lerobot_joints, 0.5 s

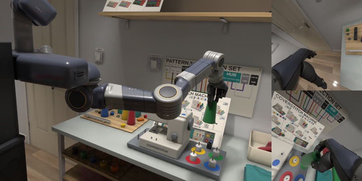R joints 80 95 -63 51 83 -78 -10, 469 -658 300, 0 1 -100, 94 -35 -1, 34, tips 15 23 124, 24 72 125, 6 73 125, -10 43 56, -22 41 51. L joints 57 95 -72 109 -117 99 -104, 488 270 251, 0 0 -100, -86 -50 0, 96, tips 15 12 123, 21 -106 124, 4 -106 125, -13 -107 122, -28 -104 102. Torso joints 543. Base. Camera -527 -616 579, 92 31 -25, 34 -94 6
{"right_j1.pos": 80.3, "right_j2.pos": 95.0, "right_j3.pos": -62.6, "right_j4.pos": 50.9, "right_j5.pos": 82.8, "right_j6.pos": -78.1, "right_j7.pos": -10.1, "right_grip.pos": 36, "right_thumb_x.pos": 14.6, "right_thumb_y.pos": 22.9, "right_thumb_z.pos": 124.1, "right_index_x.pos": 24.2, "right_index_y.pos": 71.5, "right_index_z.pos": 125.4, "right_middle_x.pos": 6.4, "right_middle_y.pos": 72.8, "right_middle_z.pos": 125.3, "right_ring_x.pos": -10.0, "right_ring_y.pos": 43.3, "right_ring_z.pos": 55.7, "right_little_x.pos": -21.7, "right_little_y.pos": 41.4, "right_little_z.pos": 50.9, "left_j1.pos": 57.5, "left_j2.pos": 94.6, "left_j3.pos": -71.7, "left_j4.pos": 109.1, "left_j5.pos": -116.7, "left_j6.pos": 98.8, "left_j7.pos": -104.1, "left_grip.pos": 100, "left_thumb_x.pos": 15.1, "left_thumb_y.pos": 12.0, "left_thumb_z.pos": 123.1, "left_index_x.pos": 21.1, "left_index_y.pos": -105.7, "left_index_z.pos": 124.2, "left_middle_x.pos": 4.0, "left_middle_y.pos": -106.2, "left_middle_z.pos": 125.3, "left_ring_x.pos": -12.6, "left_ring_y.pos": -106.9, "left_ring_z.pos": 121.5, "left_little_x.pos": -28.2, "left_little_y.pos": -104.4, "left_little_z.pos": 102.2, "t1.pos": 543.4, "forward.pos": 0.0, "left.pos": 0.0, "turn_left.pos": 0.0}

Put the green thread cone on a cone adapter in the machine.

{"right_j1.pos": 77.9, "right_j2.pos": 85.5, "right_j3.pos": -63.0, "right_j4.pos": 39.8, "right_j5.pos": 79.4, "right_j6.pos": -68.6, "right_j7.pos": -22.4, "right_grip.pos": 20, "right_thumb_x.pos": 16.7, "right_thumb_y.pos": 42.9, "right_thumb_z.pos": 119.0, "right_index_x.pos": 22.9, "right_index_y.pos": 62.1, "right_index_z.pos": 123.3, "right_middle_x.pos": 6.0, "right_middle_y.pos": 62.4, "right_middle_z.pos": 122.2, "right_ring_x.pos": -10.0, "right_ring_y.pos": 43.0, "right_ring_z.pos": 55.8, "right_little_x.pos": -21.3, "right_little_y.pos": 41.4, "right_little_z.pos": 50.9, "left_j1.pos": 57.6, "left_j2.pos": 94.6, "left_j3.pos": -71.7, "left_j4.pos": 109.2, "left_j5.pos": -116.7, "left_j6.pos": 98.8, "left_j7.pos": -104.1, "left_grip.pos": 100, "left_thumb_x.pos": 15.0, "left_thumb_y.pos": 12.0, "left_thumb_z.pos": 123.1, "left_index_x.pos": 21.1, "left_index_y.pos": -105.6, "left_index_z.pos": 124.2, "left_middle_x.pos": 3.9, "left_middle_y.pos": -106.2, "left_middle_z.pos": 125.3, "left_ring_x.pos": -12.6, "left_ring_y.pos": -106.9, "left_ring_z.pos": 121.5, "left_little_x.pos": -28.2, "left_little_y.pos": -104.4, "left_little_z.pos": 102.2, "t1.pos": 543.5, "forward.pos": -0.2, "left.pos": -0.1, "turn_left.pos": 0.0}
